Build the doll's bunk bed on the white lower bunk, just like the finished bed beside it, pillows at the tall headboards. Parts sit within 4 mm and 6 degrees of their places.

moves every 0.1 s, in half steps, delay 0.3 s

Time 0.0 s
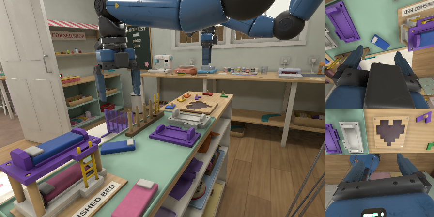C518 R550518474499600500532500595094e609483425 L467530379499600501419500442094e536475337

hold
R500504500 L500504500
R500516500e500518500 L500516500e500518500
R501532498e500536500 L500532500e500536500
R500544500e501544498 L500546500e500544500
R499552502e501542498 L500552500e500542500
R500550500e501542498 L500548500e501540498
R501540498e501540498 L500540500e500540500
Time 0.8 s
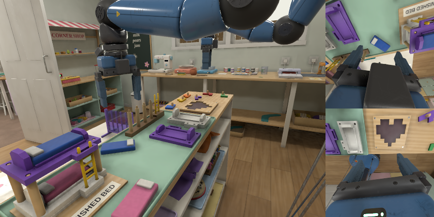C518 R550524474499600500532500595094e610487425 L467536379499600501419500442094e536479337

R501536498e500540500 L501536498e500540500
R500536500e500540500 L501536498e500540500
R500532500e499538502 L500532500e500540500
R500518500e497530503 L500518500e500532500
hold
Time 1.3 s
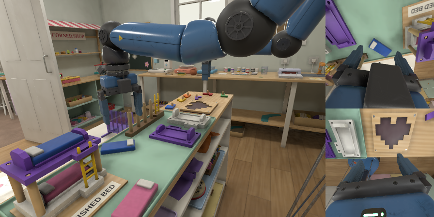C518 R550537474499600500532500595094e610499424 L467548379499600501419500442094e536491337

R500498500
hold
hold
L500500500500502500460
L500500497502506501460
